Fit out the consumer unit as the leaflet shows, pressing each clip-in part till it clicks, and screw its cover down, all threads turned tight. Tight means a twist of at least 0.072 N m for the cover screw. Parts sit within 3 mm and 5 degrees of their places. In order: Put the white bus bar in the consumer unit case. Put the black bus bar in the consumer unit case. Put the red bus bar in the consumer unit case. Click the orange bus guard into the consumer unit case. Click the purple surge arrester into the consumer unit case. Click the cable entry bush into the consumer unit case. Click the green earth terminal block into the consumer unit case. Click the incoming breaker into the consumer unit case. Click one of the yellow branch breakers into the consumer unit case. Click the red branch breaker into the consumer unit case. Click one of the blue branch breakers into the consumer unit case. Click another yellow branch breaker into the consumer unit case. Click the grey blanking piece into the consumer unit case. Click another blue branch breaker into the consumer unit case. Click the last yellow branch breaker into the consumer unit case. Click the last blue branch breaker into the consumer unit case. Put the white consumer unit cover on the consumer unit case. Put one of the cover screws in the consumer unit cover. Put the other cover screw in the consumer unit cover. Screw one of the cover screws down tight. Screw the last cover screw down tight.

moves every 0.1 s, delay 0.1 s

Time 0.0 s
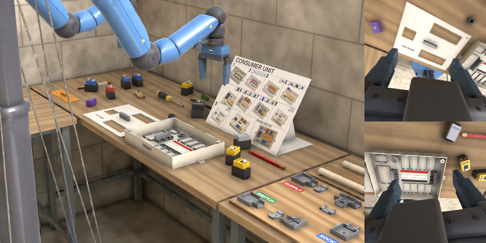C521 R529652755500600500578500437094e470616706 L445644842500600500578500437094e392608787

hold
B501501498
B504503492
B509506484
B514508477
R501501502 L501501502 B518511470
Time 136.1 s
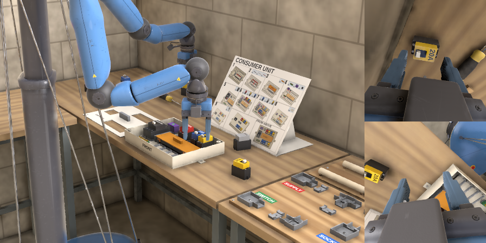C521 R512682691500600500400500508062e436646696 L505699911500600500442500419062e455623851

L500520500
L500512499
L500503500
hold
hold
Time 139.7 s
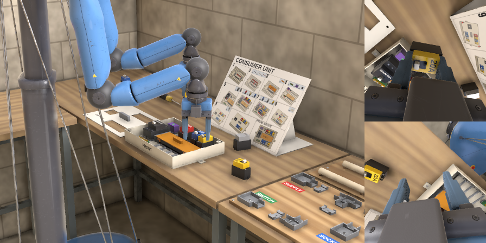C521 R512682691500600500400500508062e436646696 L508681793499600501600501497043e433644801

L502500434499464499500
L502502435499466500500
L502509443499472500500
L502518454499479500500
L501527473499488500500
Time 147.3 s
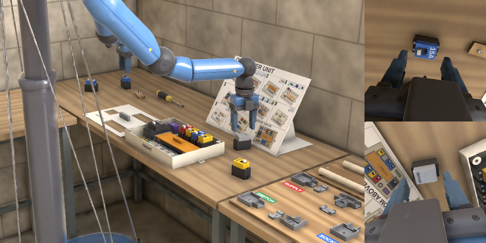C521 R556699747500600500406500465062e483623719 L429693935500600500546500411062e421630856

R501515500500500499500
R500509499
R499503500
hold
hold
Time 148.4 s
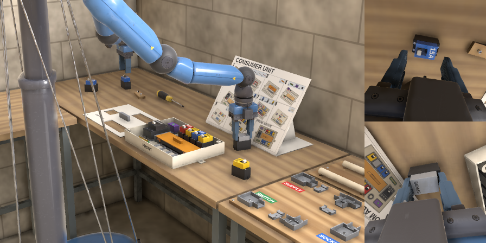C521 R556704747500600500406500465043e484622719 L429693935500600500546500411062e421630856

R500499500500500500490
R500499500500500500490
R500496500
R500484499
R498472499
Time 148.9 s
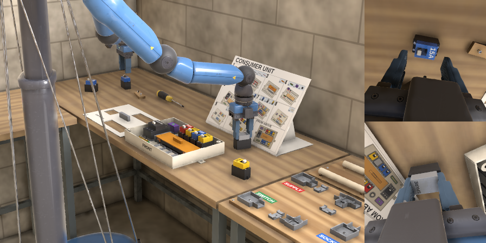C521 R556701747501600500406500465043e483623719 L429693935500600500546500411062e421630856

R488465496500499500500
R477462493
R464468490500497501500
R450479486500494501500
R440491482500492501500
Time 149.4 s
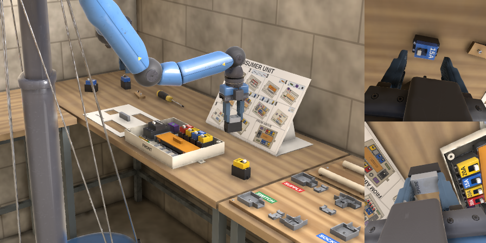C521 R540684743501600500408501460043e466636713 L429693935500600500546500411062e421630856

R436497481499491501500
R435500482499491501500
R436502482500491501500
R437505481500491501500
R438510482500492501500
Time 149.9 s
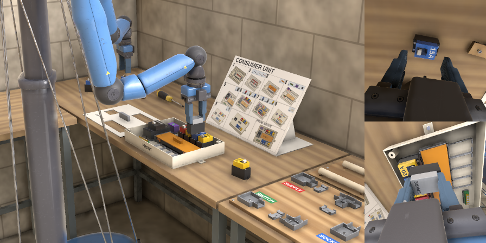C521 R505684732501600500416501445043e435646700 L429693935500600500546500411062e421630856

R447518485500494501500
R462526489
R478530493
R491529497
R498520499
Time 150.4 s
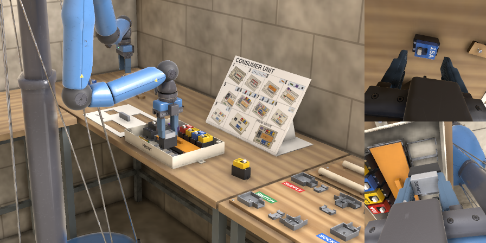C521 R487697727500600500419500441043e416645691 L429693935500600500546500411062e421630856

R500508500
hold
hold
hold
R500500500
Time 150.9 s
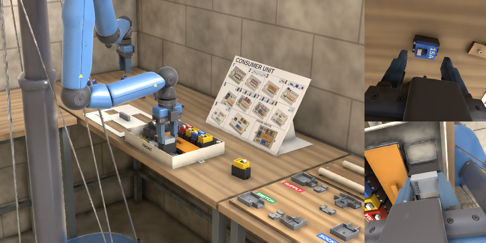C521 R487699727500600500419500441043e416645691 L429693935500600500546500411062e421630856

R501501500499500501500
R502503501497500503500
R502504501497500503500
R501506501
R500506500
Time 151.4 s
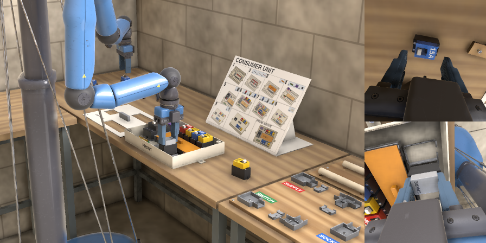C521 R488701727497600497420495441043e419645692 L429693935500600500546500411062e421630856

R499506499501500499500
R499507499502500498500
R499509499502500497500
R499513499502500498500
R499516499
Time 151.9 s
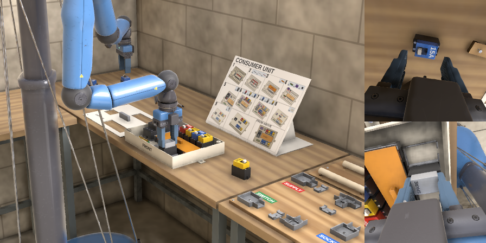C521 R488703727501600500419500441043e416645691 L429693935500600500546500411062e421629856

R499517499
R499517500
R499514500
R499509500
R499504500
R499500500
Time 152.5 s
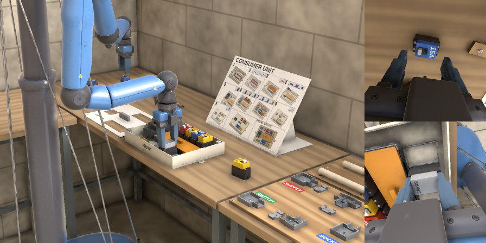C521 R488703727500600500419500441043e416645691 L429694935500600500546500411062e421630856

R499498500
R499497500
hold
hold
R499497500500500500519
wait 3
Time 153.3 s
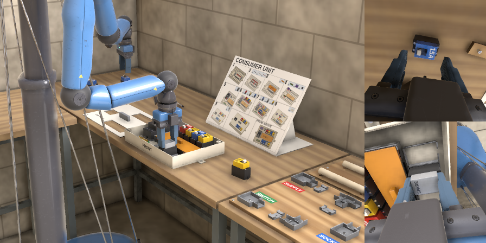C521 R488703727500600500419500441043e415645691 L429693935500600500546500411062e421630856

hold
hold
R501495499500499500500 L501506500
R501484496500498500500 L501518500
R502478484500492500500 L501524500
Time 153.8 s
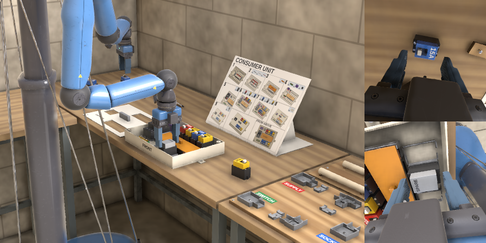C521 R488700726501600500420501440062e415645691 L429696935500600500546500411062e421629856

R504477466500482500500 L500523500
R505480452500475500500 L500516500
R506485446499472500500
R506489443499471500500 L500500499
R506491442499471500500 L500500499
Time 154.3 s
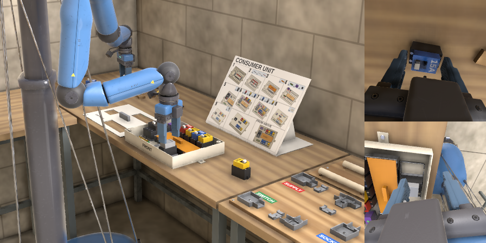C521 R490689704501600501450501413062e412645696 L429704935500600500546500411062e421629857

R507491442499470500500
R507490442499470500500
R507491443499471500500
R507492445498472500500
R505493453498476500500
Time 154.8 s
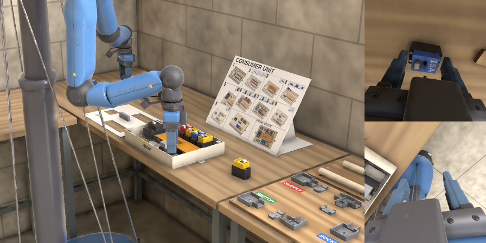C521 R494684672501600502504502400062e423646699 L429705935500600500546500411062e421629857

R504494466499483500500
R503497480499490501500
R501498492
hold
R500500500
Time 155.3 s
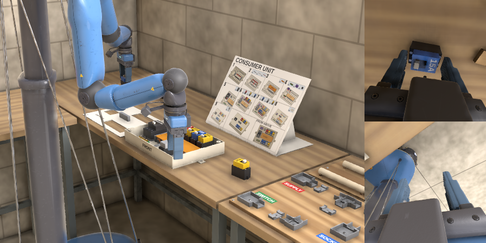C521 R495682659500600501527501404062e428646696 L430704935500600500546500411062e421629857

hold
hold
L500499500500500500460
L500500500500500500460
L500500500500500500460
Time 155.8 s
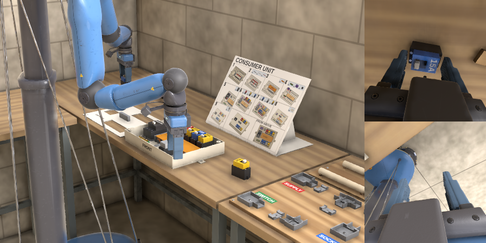C521 R495682659500600500526500404062e428646696 L430704935500600500546500411061e421629857

hold
L500500500500500500460
L500500500500500500490
L500500500500500500490
L500499500500500500490
L500496500
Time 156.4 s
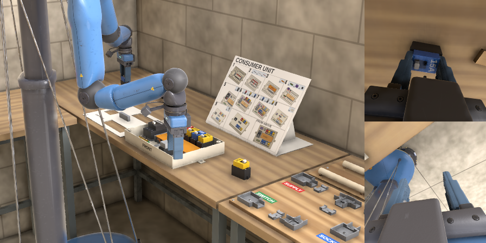C521 R495682659500600500526500404062e428646696 L430704935500600500546500411043e421629857

L500487500
L500476500
L500464500
L499457500
L499463499
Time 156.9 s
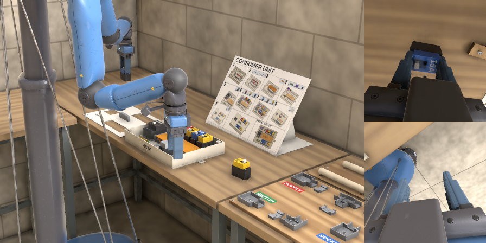C521 R495682659500600500526500404062e428646696 L429689935500600500546500411043e421630855

L500475500
L500488500
hold
L500500500
hold
B499500502
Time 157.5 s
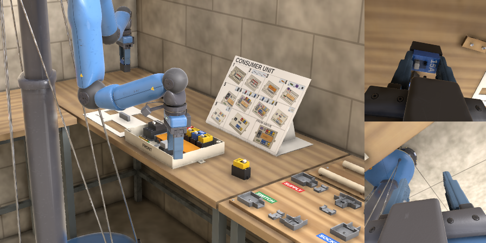C521 R495682660500600500526500404062e428646696 L429682935500600500546500411043e421630856

B492496512
B481490528
B470483544
B465480551
B467482546
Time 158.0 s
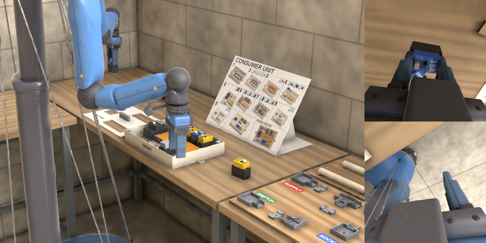C521 R496682664499600500536500407062e424646692 L403683931499600500555500417043e397630850

B477488532
B491495514
hold
hold
hold
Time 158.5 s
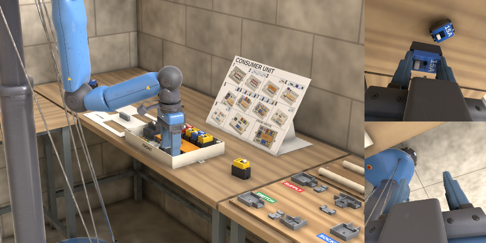C521 R494682665500600500543500410062e422646690 L379682924500600500561500421043e386630845

hold
hold
hold
hold
hold
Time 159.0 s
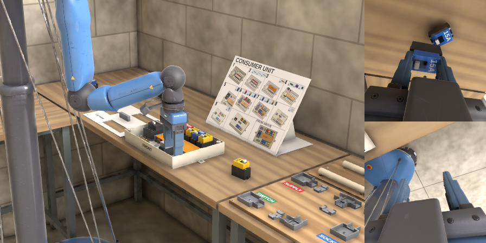C521 R493682665500600500543500410062e422646690 L379682924501600500562500421043e386630845

hold
R512502505500498500500 L509500489500497500500 B500500500
R523504509500496500500 L517499475500493500500
R536507513500494500500 L526499462500491500500
R547510517500493500500 L534499454500489500500
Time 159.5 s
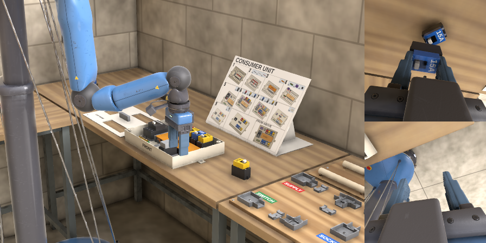C521 R501683669499600500547500412062e429646688 L385683918500600500567500426043e389636836

R552511520500492500500 L538500451500487500500
R553511522501491500500 L539501451499487500500
R553510522501491499500 L538502451499487499500
R552509521500492499500 L537501450499487499500
R549508520500492499500 L536500450500487499500
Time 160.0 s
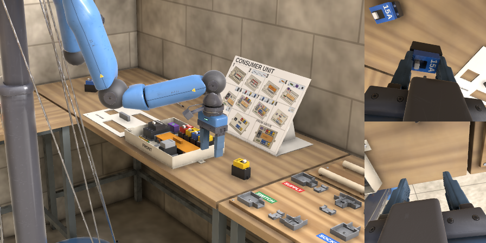C521 R530690680499600500561501420062e454639687 L406683890500600501583501444043e393644811

R545508518500493499500 L537500450500487500500
R536507514500494499500 L537501450499487500500
R524505509501496499500 L538501450499487499500
R511502504 L537501451499486499500
R503499501 L536501451499486499500
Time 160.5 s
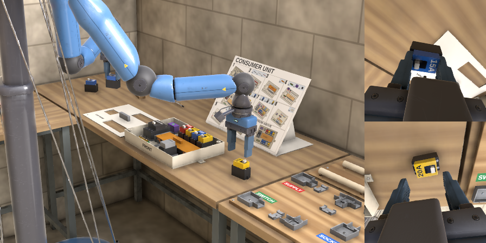C521 R549694688499600500569501427062e470631689 L427683863499600501594501467043e390646793

L535500449500487499500
L534500447500487499500
L532501446499487499500
L530501445499487499500
L527500443499487500500
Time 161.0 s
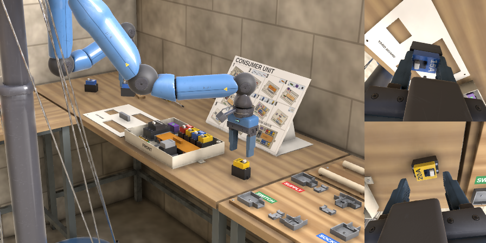C521 R549693688500600500569500427062e470631689 L445683834500600501600500492043e382646788

L525500443499487500500
L523500442499487499500
L521500441499487499500
L521500440499487499500
L521500441499487500500
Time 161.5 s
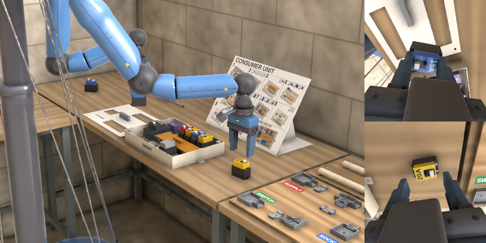C521 R549693688500600500569500427062e470631689 L458683802500600501599500517043e382646793

L521500441499487500500
L522500440499486500500
L522500440499486500500
L521500440499487499500
L521500440499487499500
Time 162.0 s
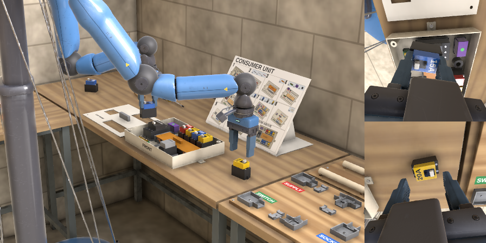C521 R550693688500600500569500427062e470631689 L470684769500600501591500541043e398646791

L521502440499487500500
L521507441499489500500
L519514447499491500500
L514522460
L509528475
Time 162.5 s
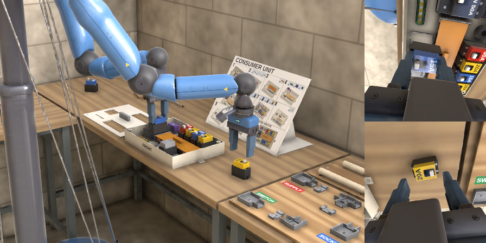C521 R550694688500600500569500427062e470631689 L480689739499600500581500559043e413642779

L504527488500499499500
L502522496
L501512500
hold
L500500500
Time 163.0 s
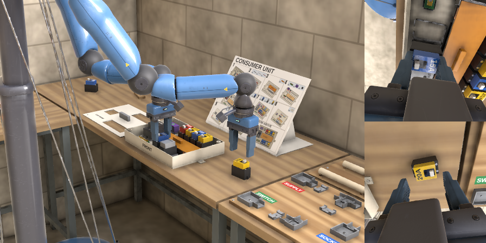C521 R549693688500600500569500427062e470631689 L482700734500600501580500560043e415641777

hold
hold
hold
L501500501498500502500
L502501501496500504500
L502503501497500503500
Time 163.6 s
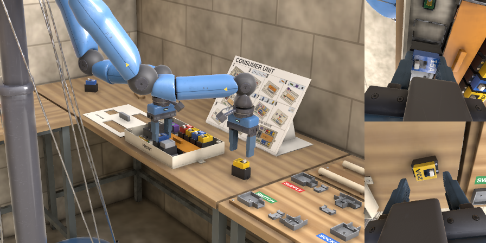C521 R549693688500600501569500427062e470631689 L482700734497600498580504560043e416641778

L501505500
L500506500501500499500
L499506499502500498500
L499508499502500497500
L499512499502501497500
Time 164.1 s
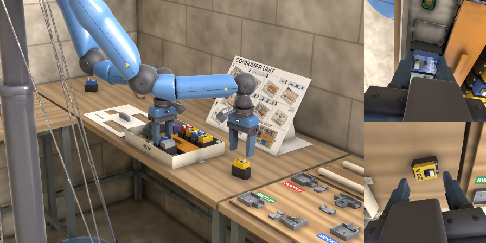C521 R549693688500600501569500427062e470631689 L482703734499600499580501560043e416641777

L499515500
L499517500
L500518501
L500516500
L500512500
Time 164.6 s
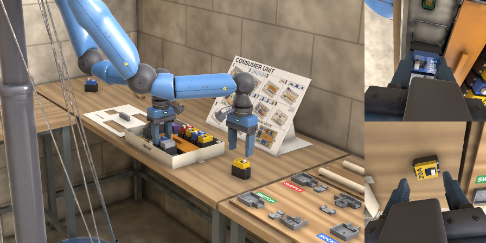C521 R549693689500600500569500427062e470631689 L482703734500600500580500559043e415641777

L500506500
R502501499 L500502500
L500498500
L500497500
hold
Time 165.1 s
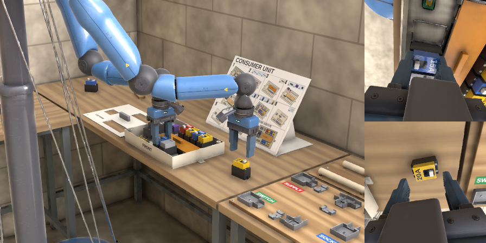C521 R550694688500600501569500427062e470632689 L482703734500600500580500559043e414641777

hold
L500497500500500500519
hold
hold
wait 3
L499501500
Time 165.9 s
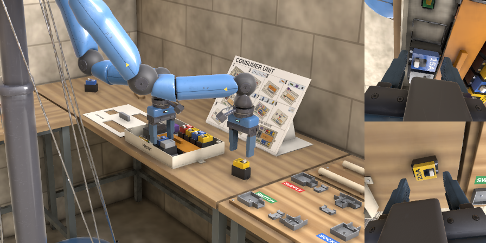C521 R549693688500600501569500427062e470631689 L482702734500600500580500559062e415641777

hold
R500506500 L499494502
R500517501499499500500 L498481505
R500523502 L492478519500503500500
R500522501 L483483541500506500500
